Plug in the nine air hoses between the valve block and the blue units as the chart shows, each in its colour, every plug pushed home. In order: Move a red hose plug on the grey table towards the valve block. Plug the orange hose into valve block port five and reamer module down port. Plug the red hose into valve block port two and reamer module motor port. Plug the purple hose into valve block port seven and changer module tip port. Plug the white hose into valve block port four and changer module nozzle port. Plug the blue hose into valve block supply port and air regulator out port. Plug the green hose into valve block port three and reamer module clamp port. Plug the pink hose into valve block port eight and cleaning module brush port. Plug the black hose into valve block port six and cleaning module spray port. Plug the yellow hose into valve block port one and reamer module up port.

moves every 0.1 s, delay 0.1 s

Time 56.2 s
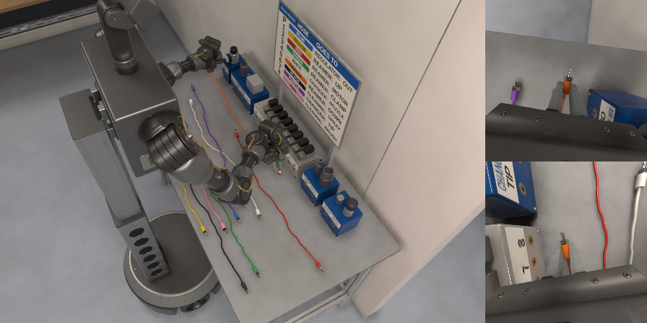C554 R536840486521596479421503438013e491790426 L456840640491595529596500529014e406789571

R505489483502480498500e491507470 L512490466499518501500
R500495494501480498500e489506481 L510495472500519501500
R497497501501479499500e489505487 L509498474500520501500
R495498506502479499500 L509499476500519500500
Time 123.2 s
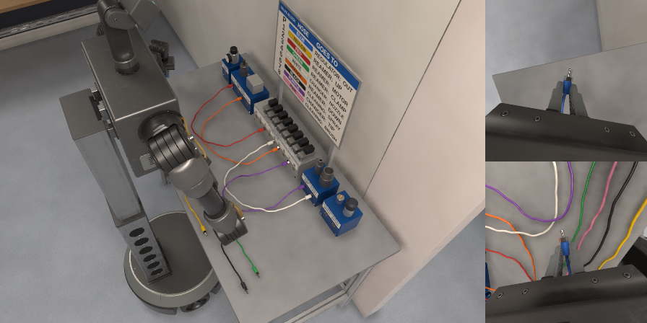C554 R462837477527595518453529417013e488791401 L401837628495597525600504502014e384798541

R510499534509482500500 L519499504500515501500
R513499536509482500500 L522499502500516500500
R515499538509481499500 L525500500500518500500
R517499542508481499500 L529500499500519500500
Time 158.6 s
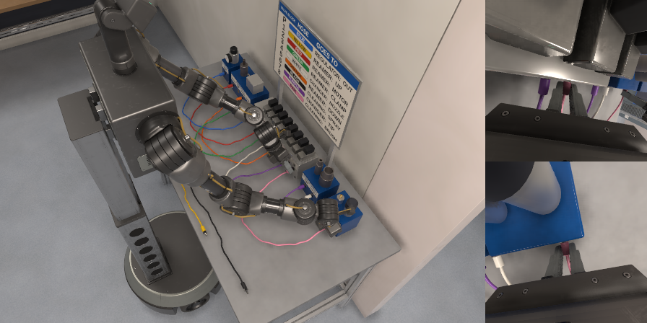C554 R581844424521596519545508411013e494789424 L548843489551581470539448424014e458772539

hold
hold
R507499504 L506500503
R502499501 L501500500
R499499500 L498500499
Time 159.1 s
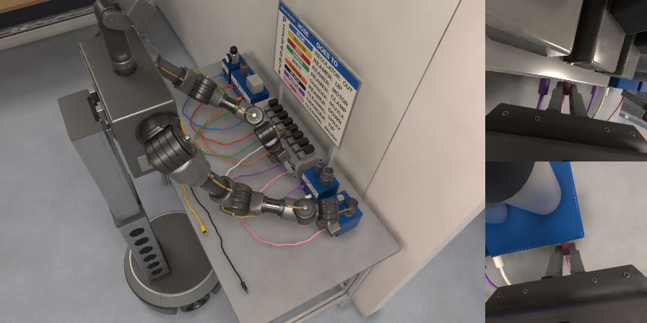C554 R581844424521596520545508411013e492790425 L548843489551581471539448424014e457773540

R496499499 L496500498
R496499499
R496499499 L496500498
R496498499
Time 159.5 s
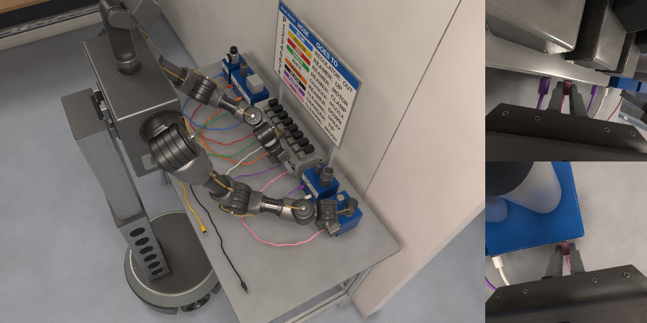C554 R581844424523595520545508411013e491790426 L548844489552580471540447425014e456774540

hold
R496498498 L496500498
R498498499500500500500 L498499500500500500500 B500500500
R498498499
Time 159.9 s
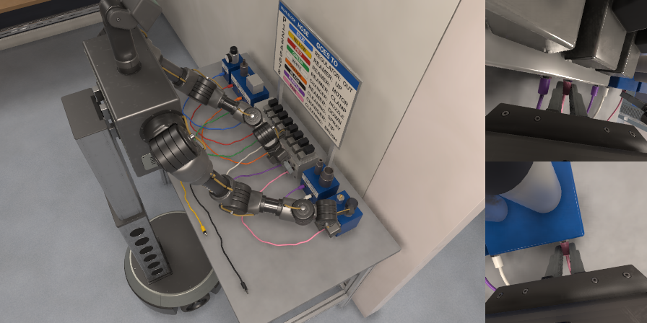C554 R581844424523595520546508411013e491790426 L548844489552580471540447425014e456774540

hold
hold
R499499500 L499499500
hold
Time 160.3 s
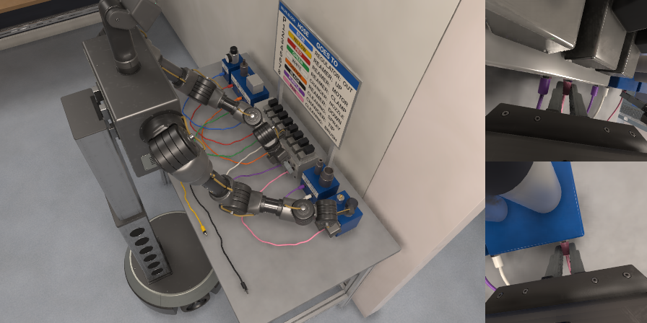C554 R581844424523595520545508411013e491790426 L548844489552580471540447425014e456774540

hold
hold
R499499500500500500514 L499499500500500500514
R499499500500500500509 L499499500500500500509
hold
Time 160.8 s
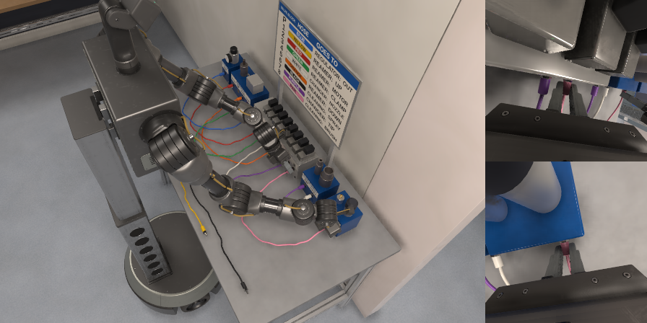C554 R581844424523595520545508411019e491790426 L548844489552580471540447425022e456774540

hold
R499498500 L499499501
R496491497 L493493502
R490484494499501500500 L485486502500499501500
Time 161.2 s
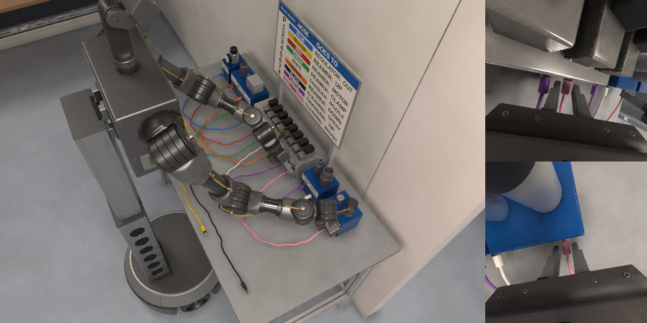C554 R580843424523595520545508411022e491790426 L547843489552580472540447425023e455775541

R482478489499505500500 L476480499501494503500
R473478485498510501500 L468479496501489504500
R465485480497515501500 L459483496501484505500
R459494475496518501500 L453491499501481507500e468522499
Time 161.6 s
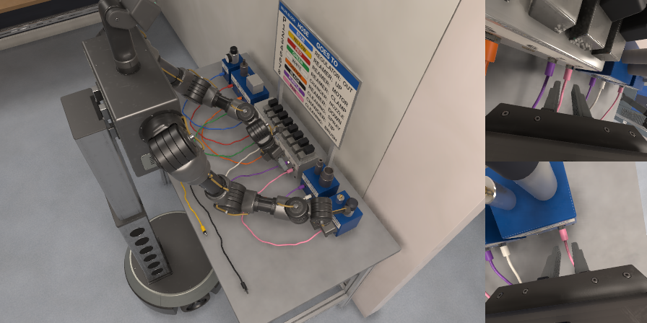C554 R572835419524596516537506407022e482794426 L537835489552583477549450429023e446782545

R457500473497520501500 L450498505501480508500
R457503473498520501503 L449501512501480508503
R459504474498519501500 L448503516501480507500
R461503474498519501500 L448503517500480507500
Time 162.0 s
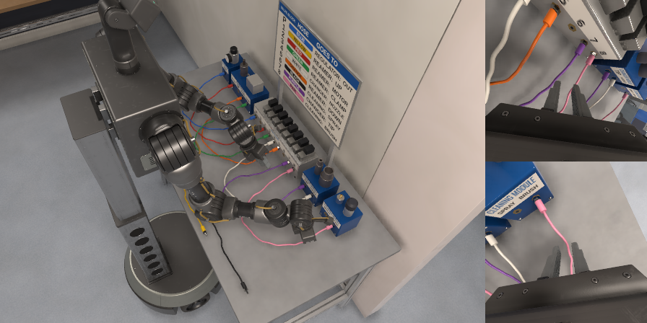C554 R555835409526596505510502401025e464799420 L517834492547588492572457445026e430790544

R462503475498520501500 L447504517500480508500
R463503475498520501500 L447504517500480508500
R464503475499520501500 L445504517500480507500
R465503477499519500500 L445503518500480507500
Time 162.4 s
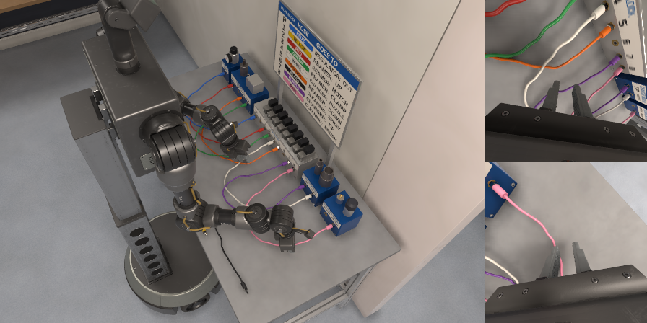C554 R540836398525597495482500402025e449800412 L496835498539592503588464467026e413796544

R465503478499519499500 L444504519500480507500
R465503478499520499500 L443504519501479508500e463504506
R466503478500520499500 L441504518502480508500e463502506
R467503478500520499500 L441504518502480508500
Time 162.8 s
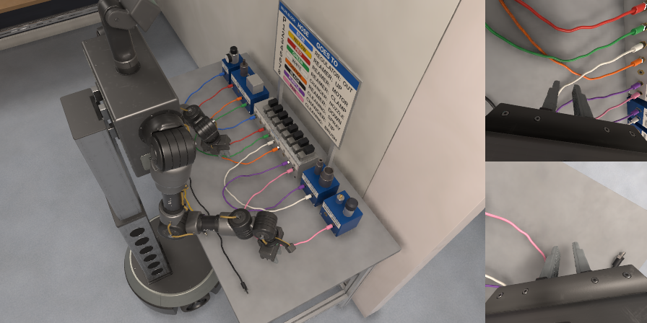C554 R526837389524596488456499410025e435798406 L473836506527595513596473493026e398798548

R468503479499519499500 L440504519502480508500
R469503479499519498500 L439504520502481509500
R470503480499520498500 L438504520502481509500
R470504481499520498500 L440504519502482509500
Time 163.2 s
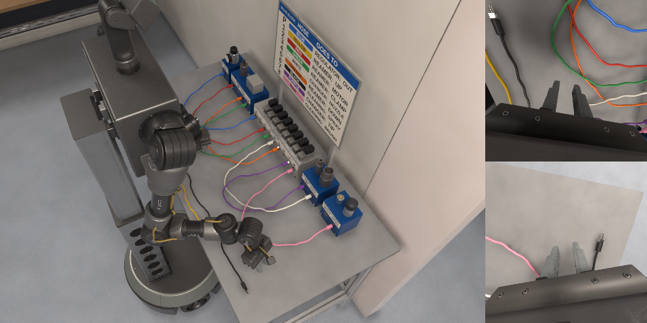C554 R513838380522596481433500426025e423794400 L449837513512597520597484519026e382796552

R473504482498518498500 L443505518502484509500
R476505484499516498500 L448506516502486508500
R480505486499513499500 L456508514502488507500
R483505489499511499500 L464508512501491506500
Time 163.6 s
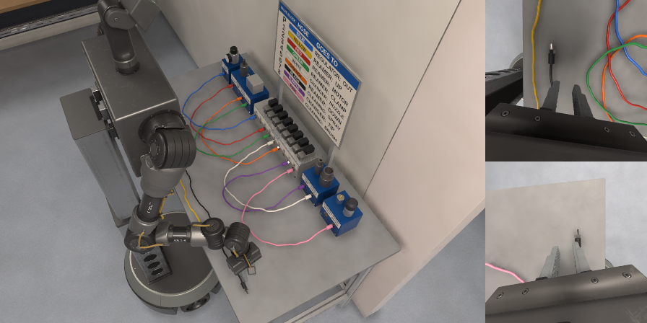C554 R502840373519595474417501445025e414789392 L426839520496597524592494539026e367792557

R487504491499508500500 L475507509500495504500
R489504493500505500500 L483505506500497503500
R494502496500502500500 L492503503
hold
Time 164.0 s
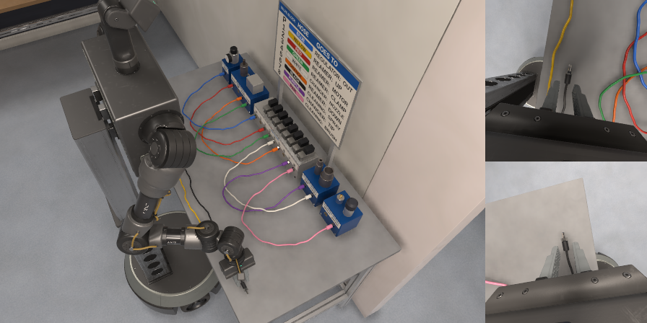C554 R497842370516595472412501453025e411788393 L417842524489597523589499546026e361789559

hold
L500500499
hold
R500504501 L500503501500499500500
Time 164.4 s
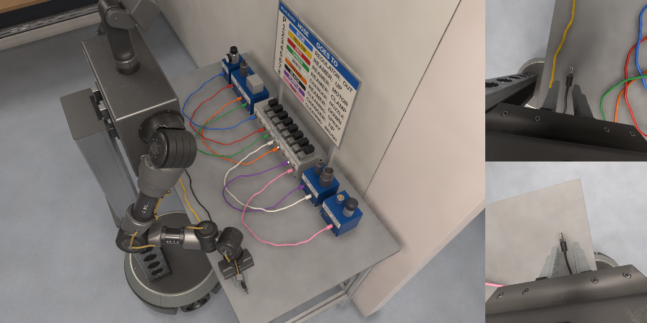C554 R497842370517594471412501453025e411787392 L416842524489597523589499546026e361789559

R502509502 L502509502
R504515502 L503515503500498500500
R505520502500500501500 L504520504500497501500
R505522503 L503521504499497501500
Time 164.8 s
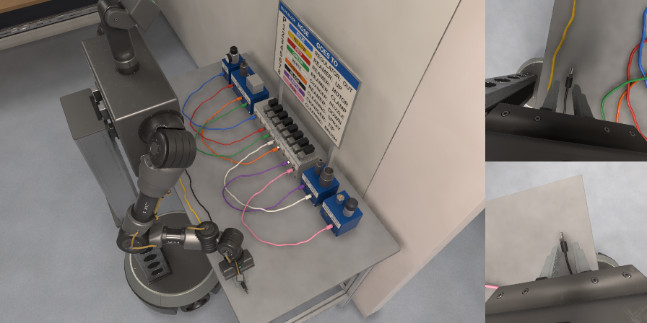C554 R498846370517594471412501453025e413788392 L417847524488597523588499548026e362790558

R503519502 L503519503
R502514501 L501514502500499500500
R501510501 L501510501
R500506501e501499493 L500506501
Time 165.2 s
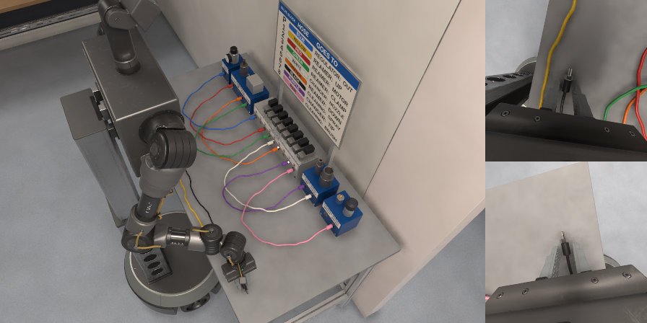C554 R499853371516595471412501453025e415790394 L418854525487597523586500550026e363790558

R500503500e500498492
Re500499496 L500501500
R500501499500500500475e501501502 L500501500500500500474
Re501501501
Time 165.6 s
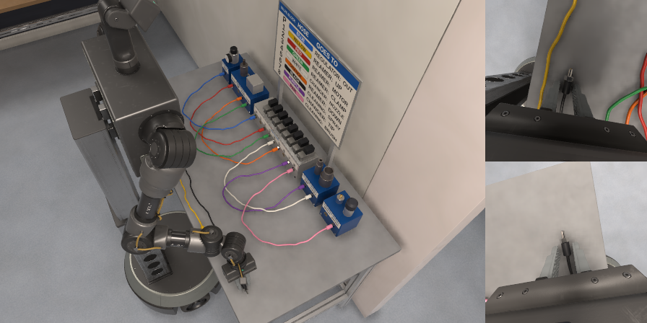C554 R499854371516595471412500453025e415789391 L418854526487597523586500550025e363790558

hold
hold
hold
hold
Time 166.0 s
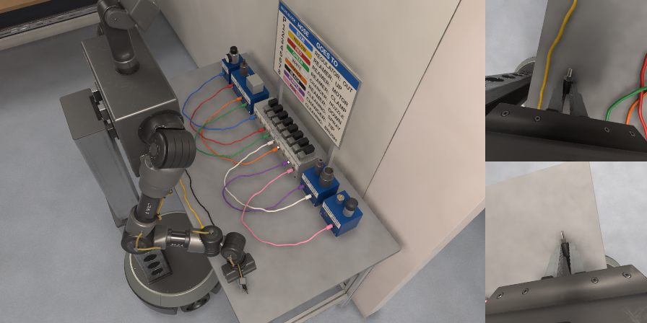C554 R499854371515595471412500453013e415789391 L418854525487597523586500550014e363790558

R502493499500498500500 L501493499500502499500
R503483498500497500500 L503483497500505497500
R509473497499495501500 L511473496501508495500
R518469497499493502500 L520469494501511494500
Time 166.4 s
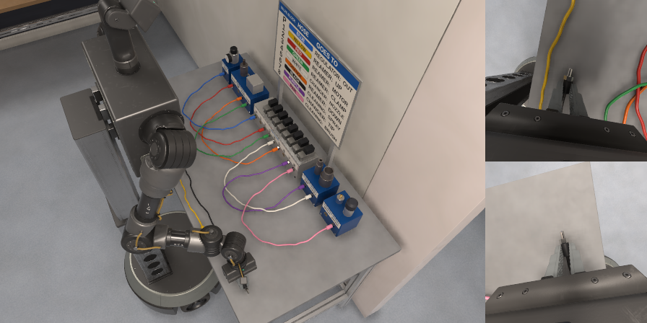C554 R500850371516595472413500450013e415789391 L419850525491597523589498546014e364790561

R533471497499492502500 L535471494501513493500
R547477499500492502500 L549476495501514493500
R556483500499491502500 L559483497500514493500
R557489501499491502500 L560489498500514493500
